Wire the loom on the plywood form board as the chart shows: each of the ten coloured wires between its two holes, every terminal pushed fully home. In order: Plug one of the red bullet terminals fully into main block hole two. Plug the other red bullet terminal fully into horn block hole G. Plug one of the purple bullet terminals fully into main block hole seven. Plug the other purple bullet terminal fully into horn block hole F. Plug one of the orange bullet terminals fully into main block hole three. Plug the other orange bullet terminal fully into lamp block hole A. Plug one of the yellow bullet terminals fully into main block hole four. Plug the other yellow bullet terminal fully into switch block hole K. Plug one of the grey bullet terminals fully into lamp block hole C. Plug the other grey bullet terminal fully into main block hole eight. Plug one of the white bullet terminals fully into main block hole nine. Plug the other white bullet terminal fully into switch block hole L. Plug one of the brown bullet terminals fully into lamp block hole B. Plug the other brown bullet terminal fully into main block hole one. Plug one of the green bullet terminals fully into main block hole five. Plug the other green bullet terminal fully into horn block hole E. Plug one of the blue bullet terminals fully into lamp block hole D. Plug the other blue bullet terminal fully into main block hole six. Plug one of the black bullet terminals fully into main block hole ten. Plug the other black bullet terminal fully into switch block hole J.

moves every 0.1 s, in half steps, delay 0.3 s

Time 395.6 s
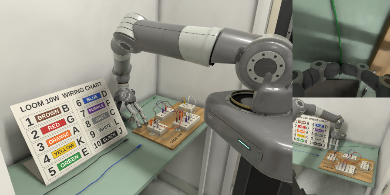C522 R474631493507598480586484451001t500486658i530601673m500510661r470599675e489513424

hold
hold
R500504498i500498501
R500508498
R500508498t500504498m500494497
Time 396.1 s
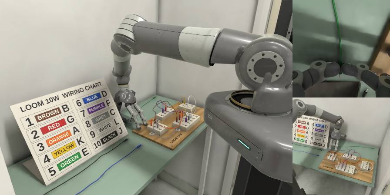C522 R474632493507598480586484451001t500486658i530596676m500510661r470595676e489513424

R500510500
hold
R500506498500500502500m500494496
hold
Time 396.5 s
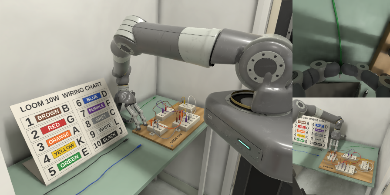C522 R474633493509598480586483451001t500486658i530598675m500510661r470595676e489515425

Ri500497501m500494497
Rt500503498i500498501m500496498
Rt500501499i500499500m500499499
Rt500499500i500500501m500501500
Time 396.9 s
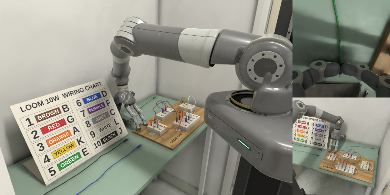C522 R474633493509597480586482452001t500486658i530598675m500510660r470595676e489515425

Rt500497500m500502500
Rt500496500i500499501m500504500
Rt500495500i500499500m500505500
Rt500495500i500509494m500507500r500514492
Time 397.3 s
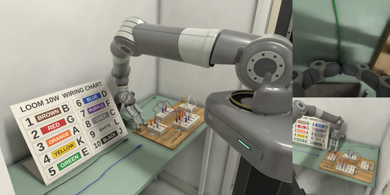C522 R474633493509598480586482451002t500485658i530600674m500511660r470595676e489515425

Rt500497500i500513492r500517491
Ri500522484r500517490
Rr500516489
R500498500i500511491r500512490
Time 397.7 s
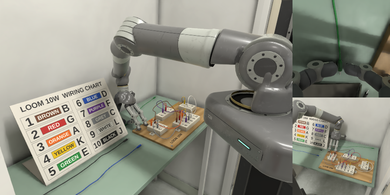C522 R474633493508598480586482451014t500480658i530607670m500517660r470605671e489515425

R502490502r500510492
R502478504r500506495
R504462504
R506454506
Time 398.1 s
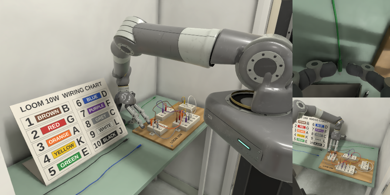C522 R474633493508598480586483451016t500479658i530623658m500519661r470621660e489514425

R506460506
R504472504
R502486502
R500494500
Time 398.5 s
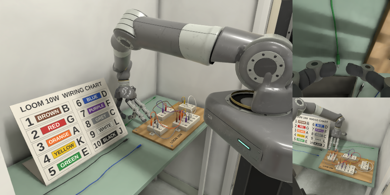C522 R475624494507598480586484451016t500479658i530624657m500519661r470625657e489508424

hold
hold
R508486492504514498500m500499499
R517470487508530494500t500502499i500498502m500496498r500498501
R519462483508536492500t500501500i500501499m500499500r500500499
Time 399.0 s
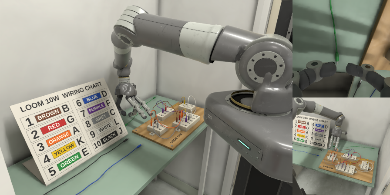C522 R475622494508598480586483451016t500479658i530624657m500519661r470624657e489507424

R519462485508536492500t500502499i500499501m500497499r500499501
R519464487506536492500t500501500i500502498m500501501r500502499
R521464487506536492500i500502498
R523464487507536490500i500503497
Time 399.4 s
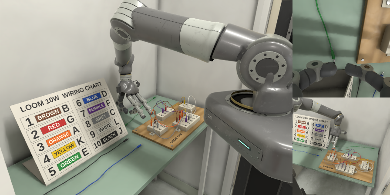C522 R479616492507598484573484433013t500480658i530623658m500517660r470623658e487499417

R521464487505536490500i500505496
R523464487503536488500
R523462485503536488500i500513490
R523458485501538486500i500520484
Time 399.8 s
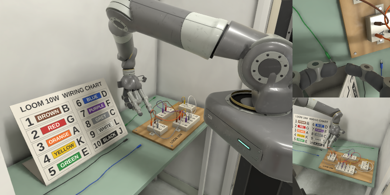C522 R483609490508599488551485415013t500481658i530617663m500517660r470624658e486493411

R521456483497540486500i500530475
R521456483493540486500i500539469
R523454481491540483500i500547462
R521452481487542483500i500553457
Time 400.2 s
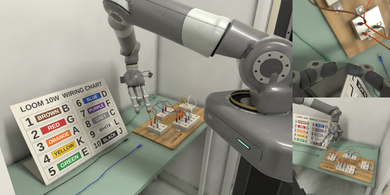C522 R489602489511599492526489404013t500481658i530595677m500517660r470624658e485488405

R521452481485542483500i500561451
R523450483481542485500i500566444
R523446483475544487500i500569440r500501499
R532464502479544487500i500506494
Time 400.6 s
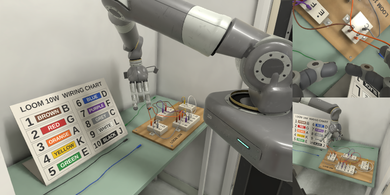C522 R496596489515599494499494400013t500481658i530582681m500517660r470624658e485486402

R537484516485540487500i500491510
R537490520489538487500i500490511
R533496520493538488500i500492508
R522512527493536490500
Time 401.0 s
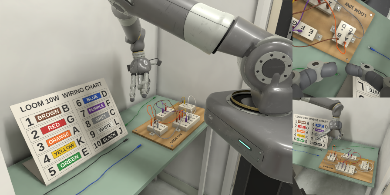C522 R502587487519596480469487406013t500481658i530635647m500517660r470624658e489484410

R510526531492536492500
R499532526492536492500
R491534520492536492500
R483534517492536494500
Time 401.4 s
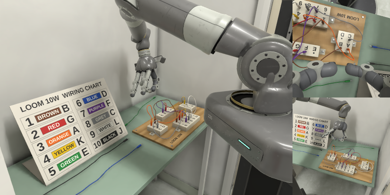C522 R508588492520593470443486419013t500481658i530625656m500517660r470623658e494489422

R479534515492536494500
R477534513492536494500
R475534511492536496500
R473532508492536496500
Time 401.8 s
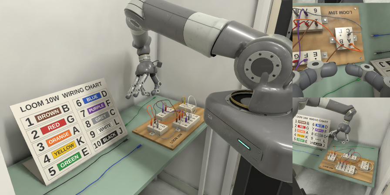C522 R505596496516590459422486439013t500481658i530625657m500517660r470623658e500498434

R474532506490536495500
R472532506490536497500
R472532506490536499500
R472530504490538499500
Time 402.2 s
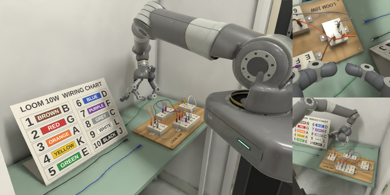C522 R499603498508586450408487463013t500481658i530625657m500517660r470623658e507506443

R472530502490538499500
R470528502490536499500
R470530502490536501500
R468528502490536501500
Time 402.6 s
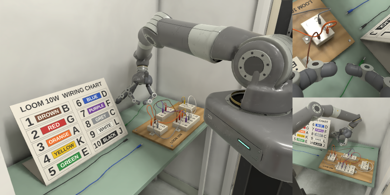C522 R492610499495582443401487491013t500481658i530625657m500517660r470623658e514514450

R468528500490536503500
R468526498490536503500
R468528498492536504500
R468526498494528504500
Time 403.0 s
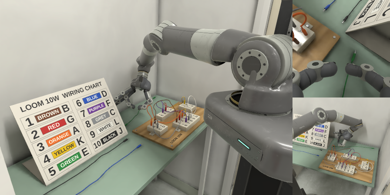C522 R485616500479577440403488519013t500481658i530625656m500517660r470623658e519521454

R472522498496518504500
R482514499498510502500
hold
hold
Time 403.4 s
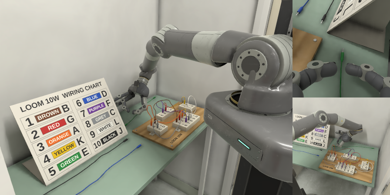C522 R478622499464573442410488542013t500481658i530625656m500517660r470623658e520524454

Rr500502498
R500500498
R498506494
R495514488
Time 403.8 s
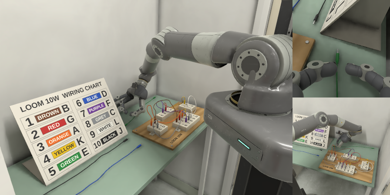C522 R476623499461573443411488545013t500481658i530625656m500517660r470623658e520524454

R489528479
R488536473
R489536475
R493530484
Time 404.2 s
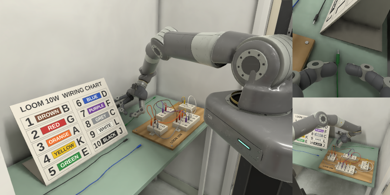C522 R475625497461573443411488545013t500481658i530625656m500517660r470623659e518525453

R498522492
R500516498
R500508500
R500504500r500502498
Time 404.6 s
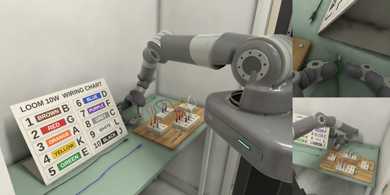C522 R473633493462572443411488544013t500481658i530625657m500517660r470623659e516528452

hold
hold
Rt500504501m500495500
hold
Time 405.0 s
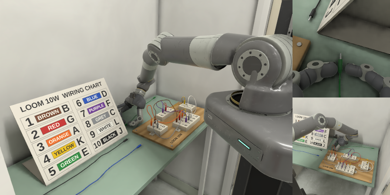C522 R473634493461573443411488545013t500481657i530625656m500517660r470623659e516529452

Rm500495500
Rt500504500m500495500
Rt500504500m500495500
Rt500504500m500495500
Rt500500499i500499501m500497498
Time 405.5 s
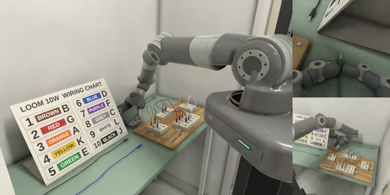C522 R473634493461573443411488544004t500485658i530625656m500512660r470623659e516529452

Rt500503497i500495504m500492494r500499500
Rt500506495i500493506m500487491r500496504
Rt500508495i500493506m500485491r500492506
R500500498t500509495i500492506r500491507
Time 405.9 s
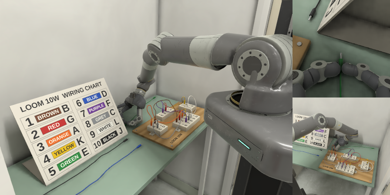C522 R473634493461573443411488544002t500486658i530624658m500510661r470622659e516529452

R500498498i500492506r500492506
R502492498i500492506r500492506
R502484496i500492505r500492506
R500474498i500492505r500492506
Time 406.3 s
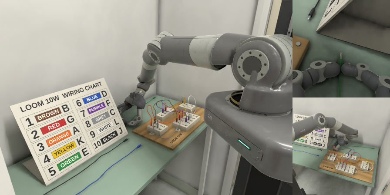C522 R473634493461573444411487545001t500486658i530614665m500510661r470618663e516528452

R500466500t500507496i500492505m500487492r500492505
R502468500t500505498i500492505m500491495r500493504
R500476500t500504498i500492504m500493496
R500486498r500495503
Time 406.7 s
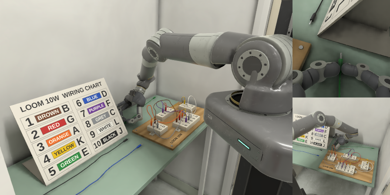C522 R473629493461573443411488545001t500486658i530605671m500510661r470609670e515524451

Rr500494503
R500498500i500497501
hold
Ri500498501r500497501
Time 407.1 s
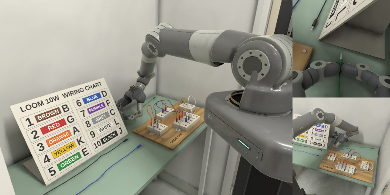C522 R473625492461573443411488545001t500485658i530597675m500510661r470602674e514520451

hold
R510490501504492498500m500492495r500497501
R526474503512482493500t500505497
R538462506519474491500m500491495
R542458506521472491500t500506497m500490494
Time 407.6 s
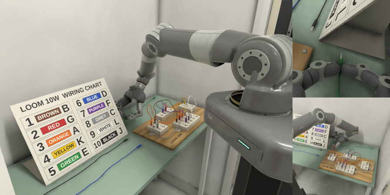C522 R474625493462573443411488544001t500485658i530595676m500510661r470596676e514520450

R544460507521472491500t500507496m500488493
R544460507521472491500t500508496m500487492
R544460505520472493500t500509495m500485491
R544460507522470493500t500510494m500484489
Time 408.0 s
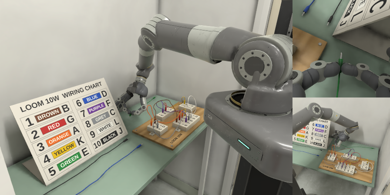C522 R482617494477582448404488525001t500486658i530595676m500510661r470595676e508509445

R544462507522470495500t500511493m500482488
R544464507522472497500
R546464507522472497500t500510494m500484490r500499500e467472452
R546462507522472499500m500483489
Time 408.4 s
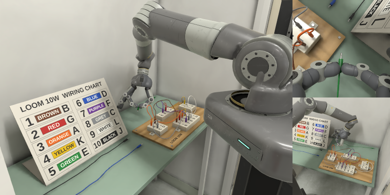C522 R492609496490591459401490502001t500486658i530595676m500510661r470595676e501500436

R546464507522472501500t500511493m500482488
R548466507522470501500
R548468507522470503500t500510494m500483490
R548466507522472505500t500511493m500482488
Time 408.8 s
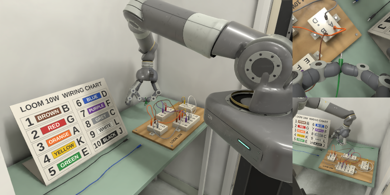C522 R502601498497596473403491479001t500486658i530595676m500510661r470594676e495493426

R550468507520472505500
R550470509520470505500
R550472509520470507500
R552472507520472509500
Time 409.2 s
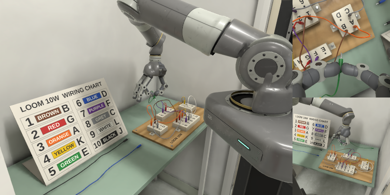C522 R513594500497599489410493457001t500486658i530595676m500510661r470594676e493486419

R554474507519472511500
R556476509519472513500e520472507
R556478509517470513500
R556482509517470513500
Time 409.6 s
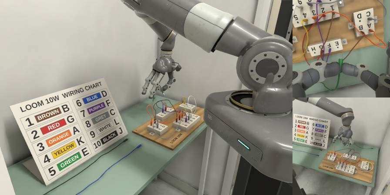C522 R524588502491600503422495438001t500486658i530595676m500510661r470594676e496479417

R558488509515472515500
R560492509515472517500
R557498511513470519500
R558508509513470519500
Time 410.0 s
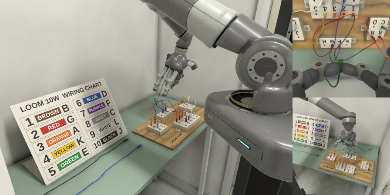C522 R536583505479597513438497421001t500486658i530595676m500510661r470594676e503473422

R556520509513470519500
R550530507511470519500e570522568
R542538506509470521500e572534570
R534546506507470522500
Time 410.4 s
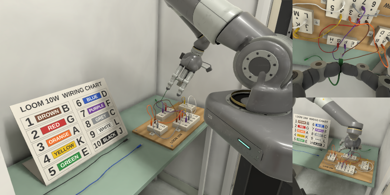C522 R548584507463592516458498409001t500486658i530595676m500510661r470594676e518472435

R528552504507470522500t500510494m500484490
R524556501507470520500m500483489
R516556501505470522500t500511493m500482488
R510558503503472522500
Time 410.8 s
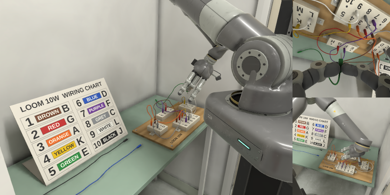C522 R556593509446584510480499402001t500486658i530595676m500510661r470594676e534480451

R508558502503472522500t500510494m500483489
R506554500503470522500t500509495i500499500m500485491
R504540498501478518500t500506497m500490494r500499501
R502518500500490508500t500505497m500491495
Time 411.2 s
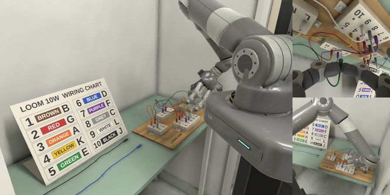C522 R559605509432573498503501400001t500486658i530595676m500510661r470594676e550494461

hold
Rr500501500
Ri500501500
R500500500
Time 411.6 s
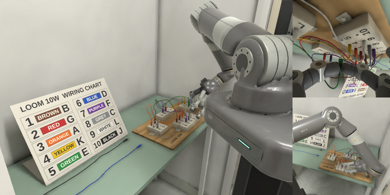C522 R560612509426566489517502401001t500486658i530593676m500510661r470593677e558502465

hold
R498508500
R500520500502500502500
R500528500502500504500
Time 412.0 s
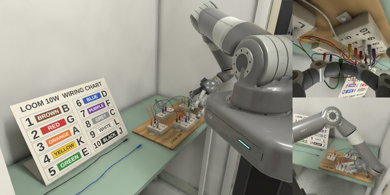C522 R560612509426566489516502401001t500486658i530595676m500510661r470595677e557502465

R500528500502502506500
R498524498
R500516500
R500508500
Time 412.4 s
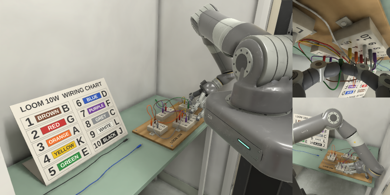C522 R559616509424565489517503401001t500486658i530595676m500510661r470595677e559506466

hold
R500500502
R498500504
R496500506
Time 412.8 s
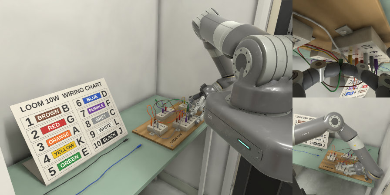C522 R559620509423564490516504401001t500486658i530595676m500510661r470595677e560508466

R496500506
R498498506
Rt500507496m500489493
R500498498t500508495m500487492
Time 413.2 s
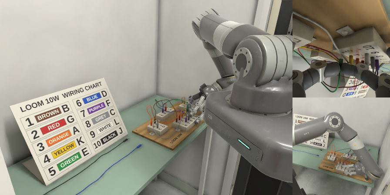C522 R559620510424564490516504401001t500486658i530595676m500510661r470595677e560508466

R502498492
R505500490t500509495m500486491
Rt500507496m500489493r500499500
R502504498t500506497i500499500m500491495
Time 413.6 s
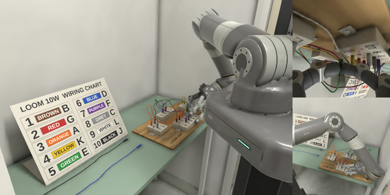C522 R559619510424564490516504401001t500486658i530596676m500510661r470595677e560508466

R500504500
R500504500
R500504500r500501500
R500504500
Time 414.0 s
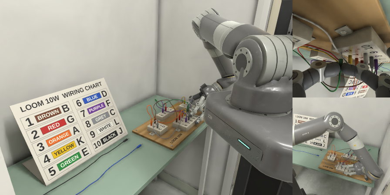C522 R559620509424564490516504401001t500486658i530594676m500510661r470594677e560508466

hold
Rt500507496m500489494
Rt500508495i500501500m500487492
Rt500509494m500485491
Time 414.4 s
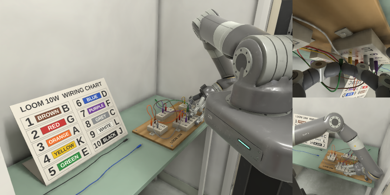C522 R559620509424564490516504401001t500486659i530594676m500510661r470595677e560509466

Rt500514491i500504499m500477485r500503498
R498504498t500521485i500504498m500467474r500504498
R498506498t500524482i500501499m500464469r500502499
R500508498i500499500r500499500
R500508498t500525481i500498501m500463468
R498508498i500498501r500498501
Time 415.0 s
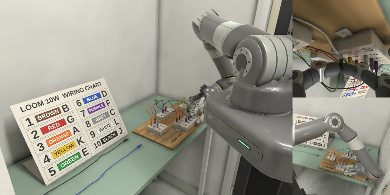C522 R559621509423564490516504401001t500486659i530598675m500510661r470597675e560509466

R498508498
R498508498
R498508498
R498510498
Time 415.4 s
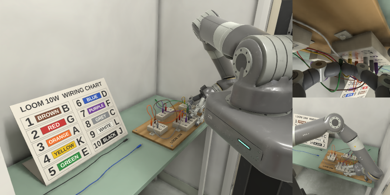C522 R559622509423564490516504401001t500486659i530596676m500510661r470596676e560510466

R498512498
R498512498
R498512500
R498510498
